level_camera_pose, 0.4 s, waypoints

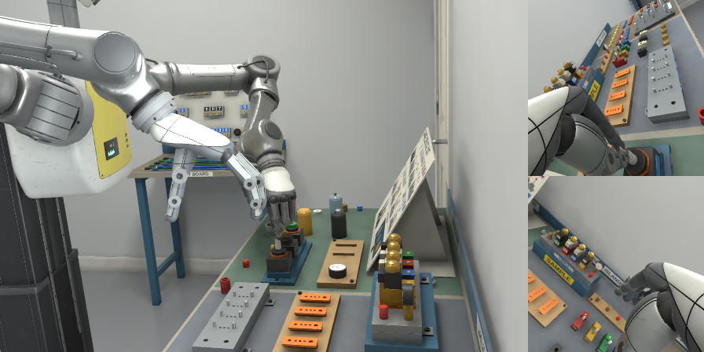R -90 229 760, 0 100 0, 100 0 -8, 104, tips 9 -10 133, 25 112 135, 7 113 135, -11 113 131. L -2 425 1191, 2 100 -7, -27 7 96, 0, tips 17 -40 134, 18 -58 136, 7 -48 72, -11 -45 64. Base. Camera 535, -2 24 97, 100 8 0
R477557440500600500600500492104t500500500i500500500m500500500r500500500 L500606548502600493473507596000t500500500i500500500m500500500r500500500 B500500500

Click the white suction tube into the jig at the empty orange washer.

L500608548t501486496i502514495m500500497r500500497
